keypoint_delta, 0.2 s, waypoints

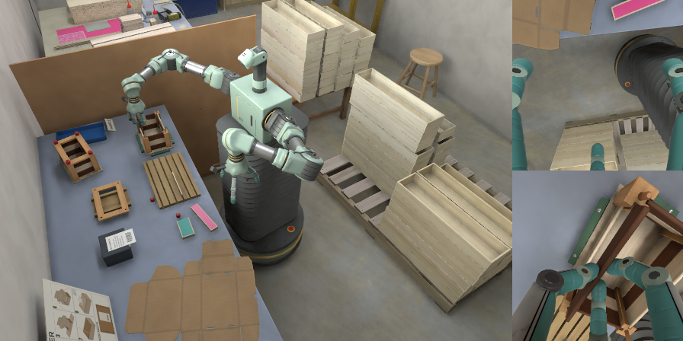R -628 1299 1629, -6 100 4, 91 4 42, 12, tips 0 -6 146, 15 10 147, -15 10 146. L -72 1125 1020, 0 100 0, -76 0 65, 142, tips 0 82 147, 71 -41 147, -71 -41 147. Base. Camera 1444, 0 72 70, 100 0 0

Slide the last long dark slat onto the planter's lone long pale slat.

R498503503515501499494500490t500511494i493491495m506492495 L500500500500500500500500500 B500500500
